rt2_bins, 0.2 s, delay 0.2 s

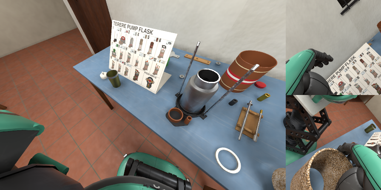R 235 -386 193, 0 0 -100, -6 100 0, 96, tips 16 -17 120, 21 115 118, 4 113 122, -13 110 120, -28 106 101. L 431 371 471, 30 -21 -93, -76 54 -36, 96, tips 15 12 123, 21 -106 124, 4 -106 125, -13 -107 122, -28 -104 102. Base. Head 19 41. Camera 178 27 450, 54 24 -81, 31 -95 -8

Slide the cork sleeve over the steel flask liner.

0 132 134 146 124 119 128 0 127 127 128 128 128 128 128 128 128 128 128 128 128 128 128 128 128 128 128 128 128 0 128 128 128 128 128 128 128 128 128 128 128 128 128 128 128 128 128 128 128 128
